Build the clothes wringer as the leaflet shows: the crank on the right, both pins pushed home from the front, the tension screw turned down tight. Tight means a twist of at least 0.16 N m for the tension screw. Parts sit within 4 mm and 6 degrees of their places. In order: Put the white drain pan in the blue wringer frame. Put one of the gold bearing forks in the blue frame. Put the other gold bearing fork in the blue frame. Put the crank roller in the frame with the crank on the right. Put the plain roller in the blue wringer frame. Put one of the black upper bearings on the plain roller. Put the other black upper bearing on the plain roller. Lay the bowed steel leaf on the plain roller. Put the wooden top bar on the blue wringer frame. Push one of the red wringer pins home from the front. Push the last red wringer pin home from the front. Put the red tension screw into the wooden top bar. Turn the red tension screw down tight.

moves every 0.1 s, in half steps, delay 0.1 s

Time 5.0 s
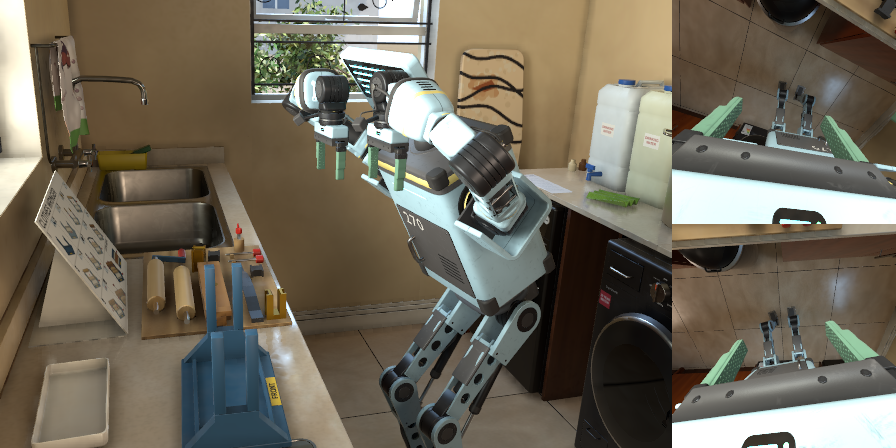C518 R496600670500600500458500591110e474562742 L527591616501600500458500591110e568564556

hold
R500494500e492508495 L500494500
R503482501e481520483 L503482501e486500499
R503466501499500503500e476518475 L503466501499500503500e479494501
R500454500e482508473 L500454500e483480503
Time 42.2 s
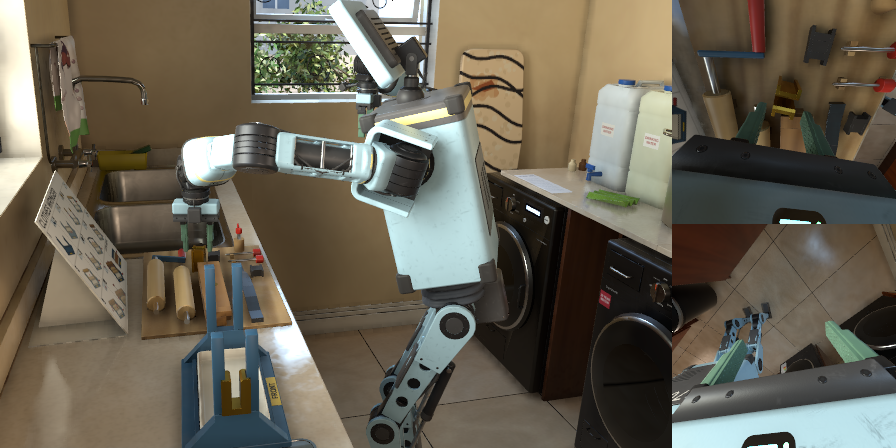C518 R524592776501600500525500597110e580573814 L412647642500600500600500508049e458566586

L498508501497500499500
L498516501497498499460
L499514503497498499460
L498504501500500500460
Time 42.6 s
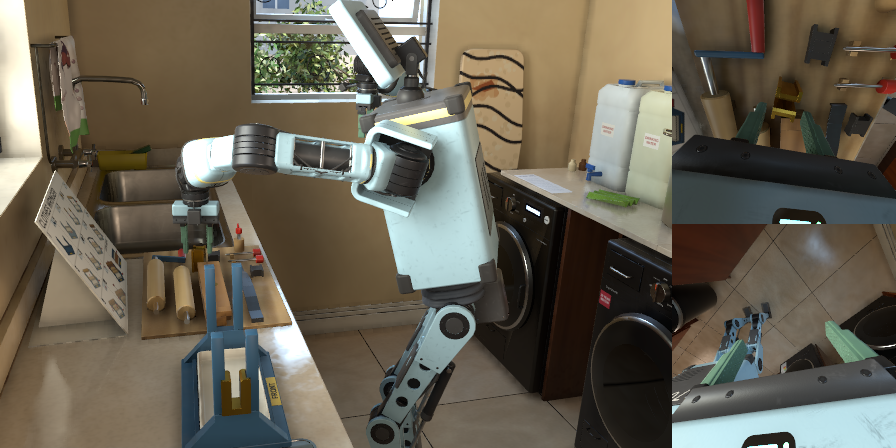C518 R524592776501600500525500597110e580573814 L412649642501600499600499509039e457567588

L500500500500500500468
hold
hold
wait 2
L500476500
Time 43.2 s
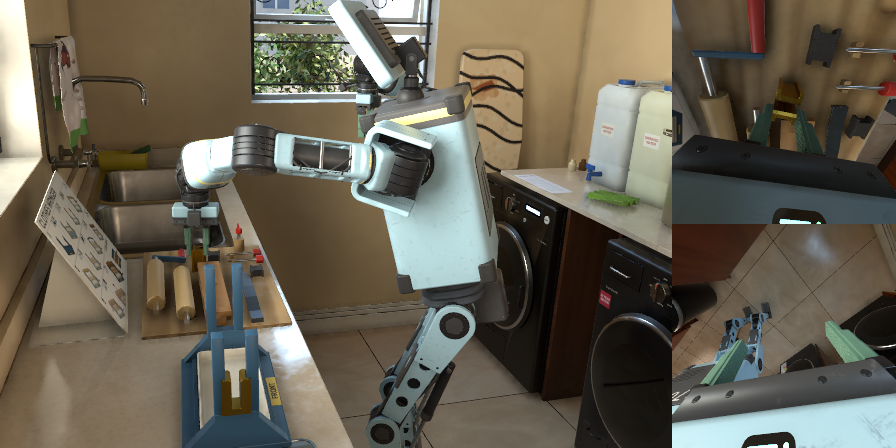C518 R524592776501600500525500597110e580573814 L412649642501600498600499509031e457567588

L500448500
L501418495501496502500
L508408479500490500500
L516422453500480500500
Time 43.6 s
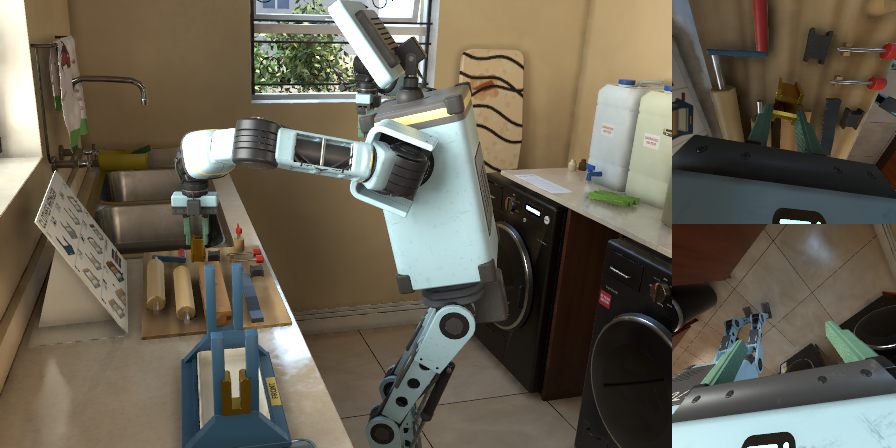C518 R524592776501600500525500597110e580573814 L412637641500600498599500511031e460560584

L524446430502470499500
L528462418502464499500
L528464418500462500500
L529466420499462498500e544496430
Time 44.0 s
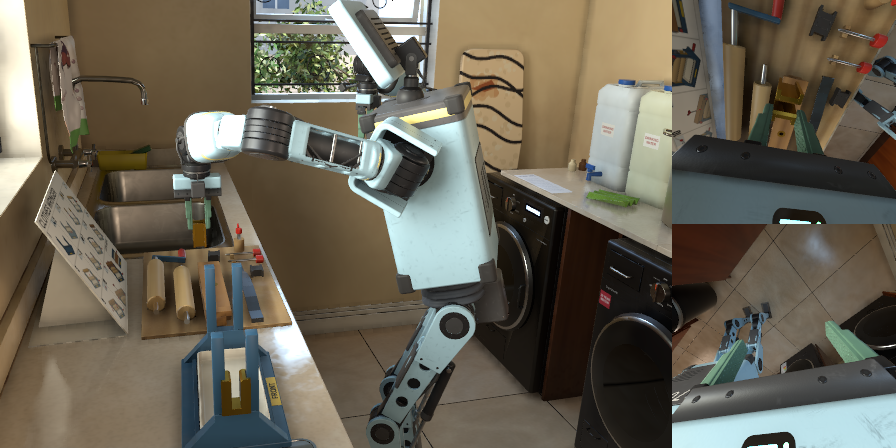C518 R523592775501600500525500597110e580573814 L418625626501600499594499533031e469555569

R501500502 L529468420499464498500e548506428
L528468418500464500500
L528466418500462500500
L530468417500462500500
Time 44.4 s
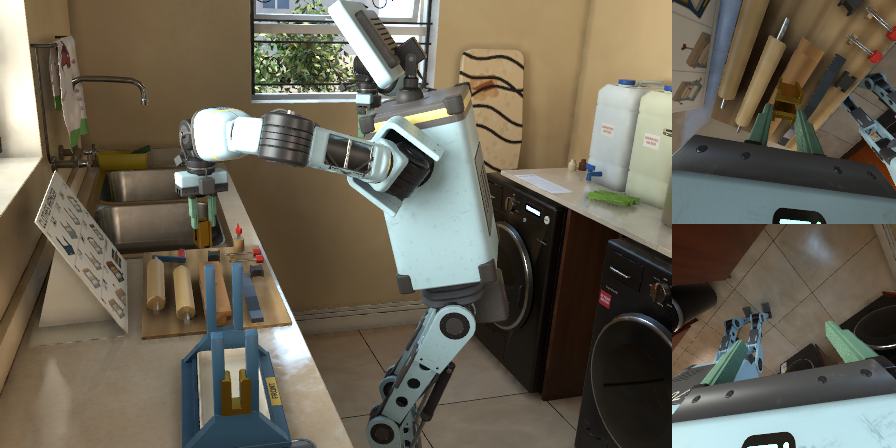C518 R524592776501600500525500597110e580573814 L424619609501600500581499558031e479556554

L528468418500464500500
L528466418499464498500
L528466418499462498500
L528468418500462500500
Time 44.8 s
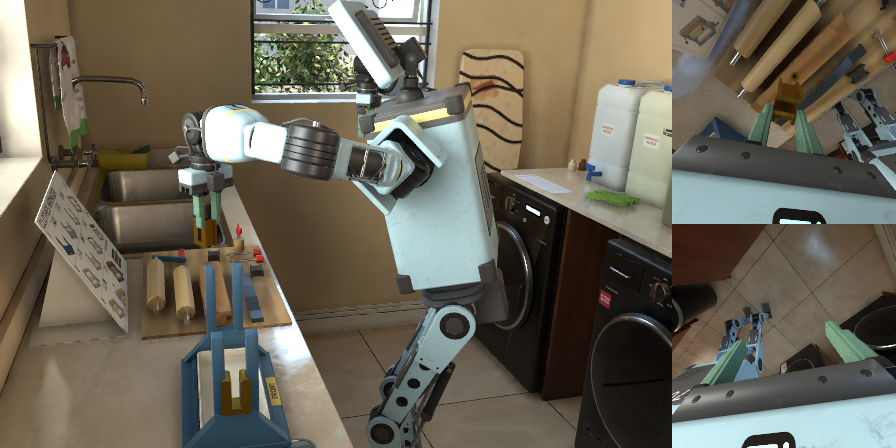C518 R524592776501600500525500597110e580573814 L431612591502600500562499578031e491560543

L527468416500464500500
L527468416500464500500
L528466418500462500500
L528466418499462498500
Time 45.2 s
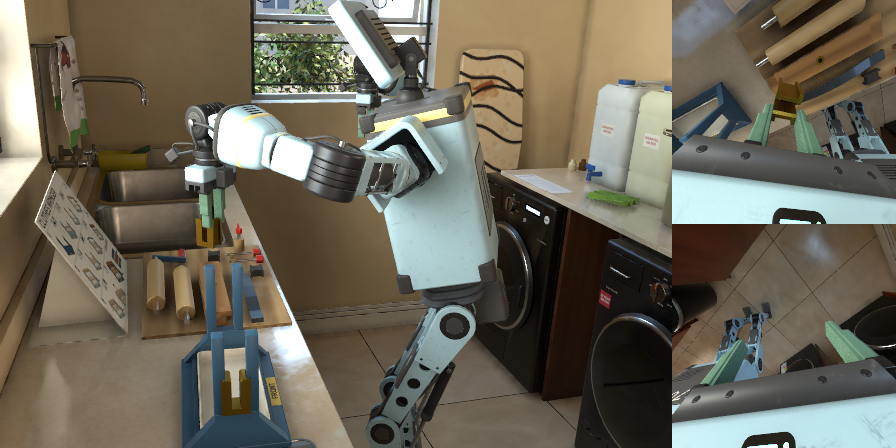C518 R524592776501600500525500597110e580573814 L437605574502600501538498592031e502569535

L526468422499466498500
L517478446500476500500
L507486473498488501500
L504490486497494499500
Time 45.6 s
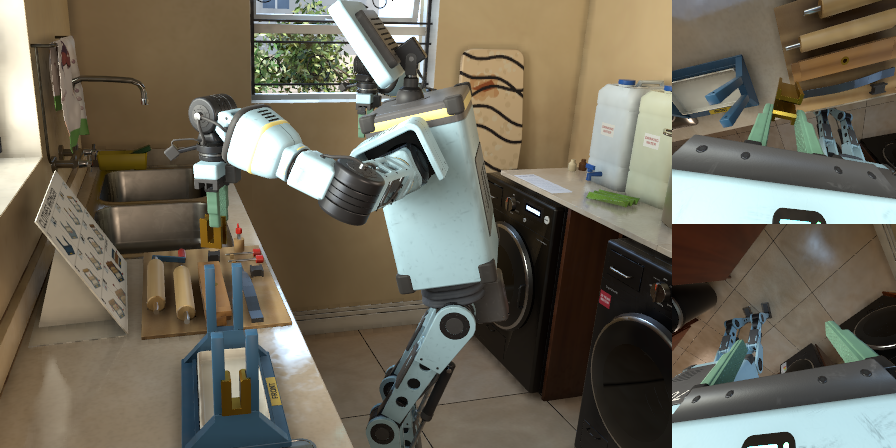C518 R524592775501600500525500597110e580573814 L442601560503600502518498598031e506574532

L503492489500494500500
L505492488500494500500
L505492485500494500500
L505492485500494500500
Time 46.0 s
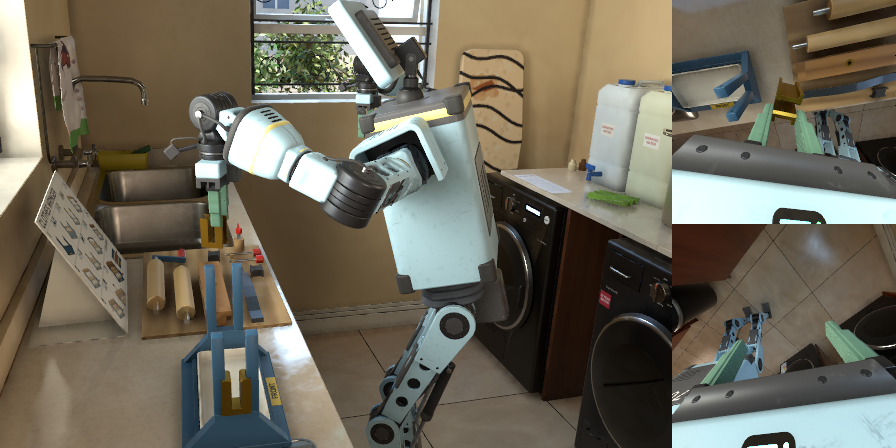C518 R524592776501600500525500597110e580573814 L443599557503600501513499599031e507575532

L504492486500494500500e506500499
L503492489498494501500e505496497
L503492489498494501500e504498500
L506494487500494500500
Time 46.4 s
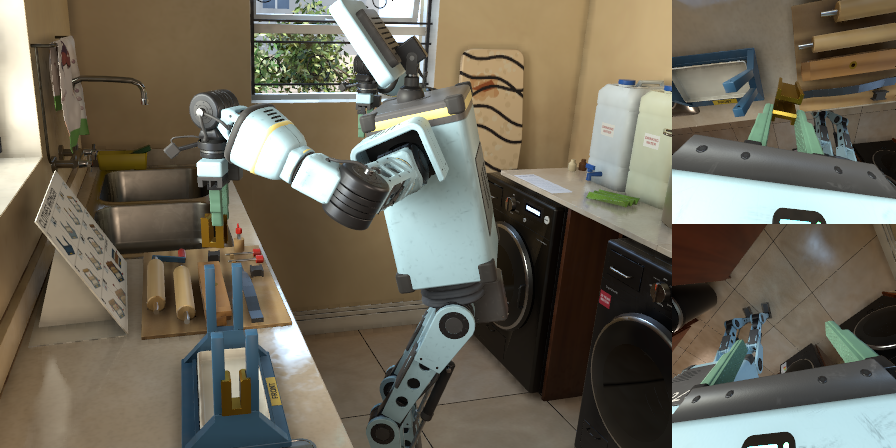C518 R524592776501600500525500597110e580572814 L444598554503600501509499600031e508575532

L509492483500492500500
L511488475501490502500
Re500502500 L513486467501486502500e526478494
L515482459501482502500e535466493
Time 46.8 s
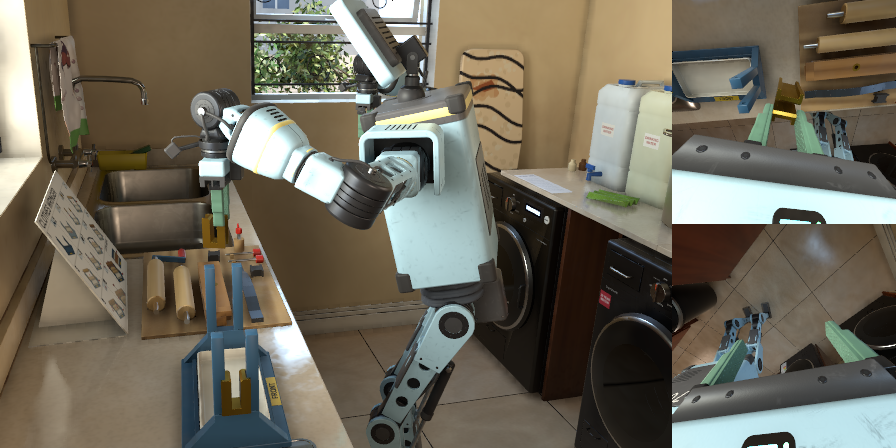C518 R524592776501600500525500597110e580573814 L444597552503600501505499600031e510574531

L518480452500478500500e543454493
L521478448501476502500e548448495
L523472445501476502500e553434499
L523480437500472500500e551424507
